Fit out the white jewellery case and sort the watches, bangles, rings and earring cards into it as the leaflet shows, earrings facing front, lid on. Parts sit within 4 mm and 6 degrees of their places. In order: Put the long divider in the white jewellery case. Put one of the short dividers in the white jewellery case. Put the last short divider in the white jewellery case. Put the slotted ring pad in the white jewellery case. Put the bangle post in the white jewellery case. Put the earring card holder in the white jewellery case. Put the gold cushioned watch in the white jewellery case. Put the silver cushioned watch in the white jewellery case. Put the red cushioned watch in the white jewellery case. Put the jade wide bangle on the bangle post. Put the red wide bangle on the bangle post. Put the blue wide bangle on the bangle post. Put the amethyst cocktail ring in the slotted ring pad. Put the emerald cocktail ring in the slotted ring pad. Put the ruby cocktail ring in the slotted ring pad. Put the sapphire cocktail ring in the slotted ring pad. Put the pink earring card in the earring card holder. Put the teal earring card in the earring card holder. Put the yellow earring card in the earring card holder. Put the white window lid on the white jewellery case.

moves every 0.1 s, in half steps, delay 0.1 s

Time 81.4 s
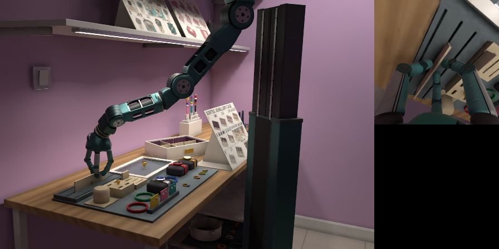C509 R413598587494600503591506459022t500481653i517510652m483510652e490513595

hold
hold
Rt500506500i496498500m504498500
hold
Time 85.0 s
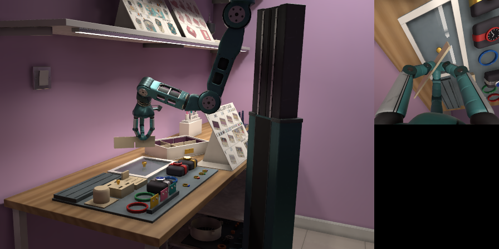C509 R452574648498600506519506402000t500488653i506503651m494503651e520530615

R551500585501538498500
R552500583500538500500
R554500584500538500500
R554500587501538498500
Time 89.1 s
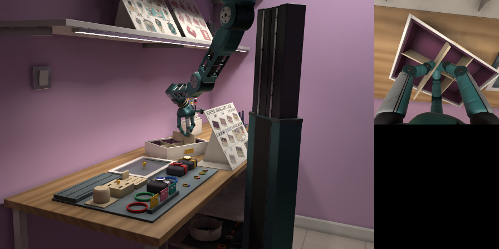C509 R499586723509600499424506436000t500488653i506503651m494503651e514513658

R500508497505500504500
R498508496505500504500
R499508494505500504500
R501508496505500504500
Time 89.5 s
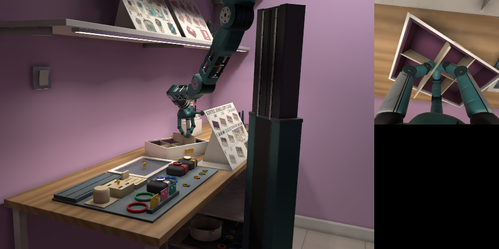C509 R499587723507600502423506436000t500488653i506503651m494503651e515515656

R502510497505500504500
R504512498
R503512500
R500512500
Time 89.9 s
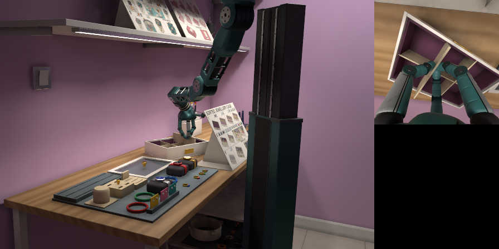C509 R499590722504600505423506436000t500488653i506503651m494503651e516517653

R501512498
R501512498
R501512498
R500510500
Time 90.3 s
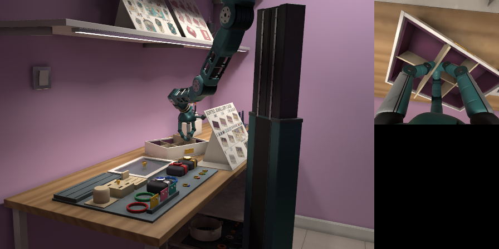C509 R499592722504600505423506436000t500488653i506503651m494503651e516517654

R500510500
R500512500
R500512500
R500510500
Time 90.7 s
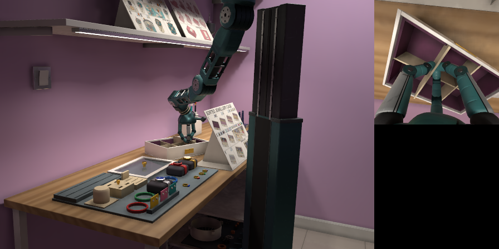C509 R499595722505600505423506436000t500488653i506503651m494503651e515515655

R500510500
R500512500
R500512500
R500512500
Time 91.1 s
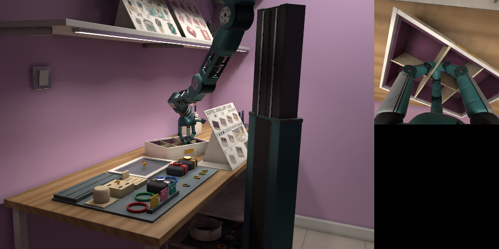C509 R499597722504600505423506436000t500488653i506503651m494503651e515515656

R500510500
hold
hold
Rt500517491i484491489m515491490
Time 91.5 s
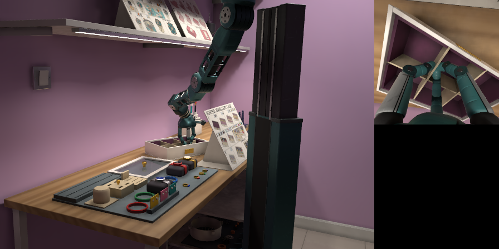C509 R499599722504600505423506436000t500488653i506503651m494503651e514513657

Rt500508497i492496496m507496496
Rt500499500i501500500m499500500
hold
Rt500499500i501501500m499501500
Rt500499499i502501499m498501499
Rt500497499i503502499m497502499
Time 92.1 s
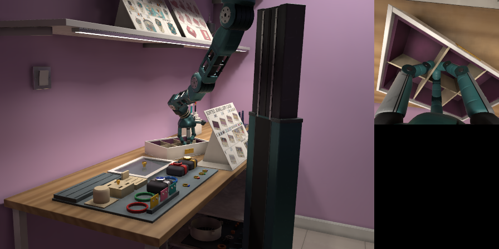C509 R499599722505600505423507436005t500486654i508504652m492504651e514514657

Rt500496499i506504500m494503501
Rt500498499
Ri504502501
Rt500501500
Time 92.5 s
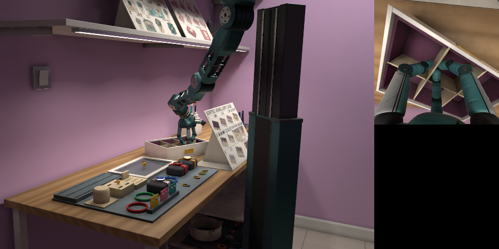C509 R499599722505600505423506436015t500483653i513508652m488507652e514514657

R500500500t500501500m498501501
hold
Rm498501501
Rm498501501
R500500500t500499500i501501501m497502501
R500482500t500495500i505503501m493504501
R500458500m492505501
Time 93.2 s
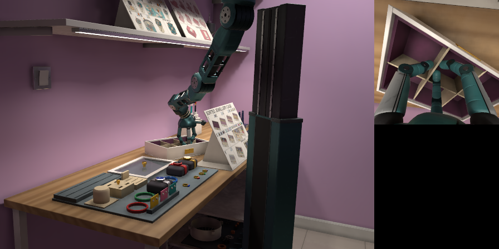C509 R500598722504600505423506436017t500483653i514508652m486508652e515514656

R498436493500496500500m495503500
R492426481500492500500m499500500
R483440454500486500500
R472466425497482500500
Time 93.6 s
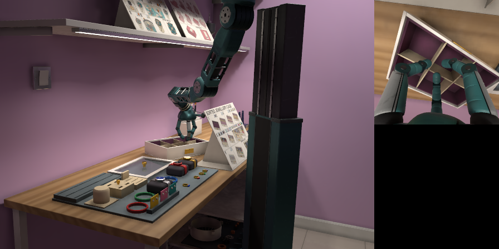C509 R499587721504600505425507434027t500479653i518511653m480512653e517519651

R463488404497478500500
R458496394498476499500
R456500390498474499500
R456502390497474500500
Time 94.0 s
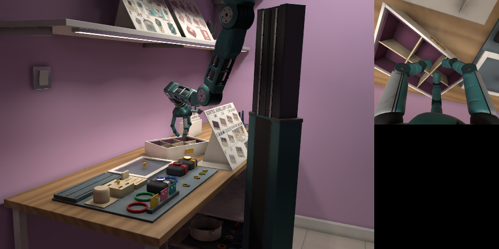C509 R490582700503600506438507422027t500479653i519511653m481511653e522528632

R457502391498472503500
R456502393497470500500
R456502393497470500500
R456502393497470500500
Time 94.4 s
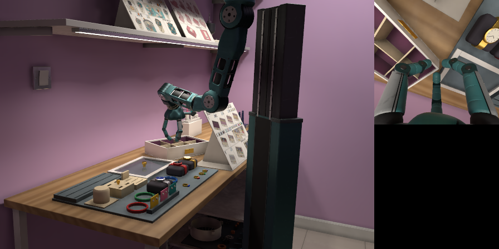C509 R481582677502600505455506411027t500479653i519511653m481511653e527531620

R454502392496468502500
R454502392496466502500
R454500392497466500500
R457502392497468500500
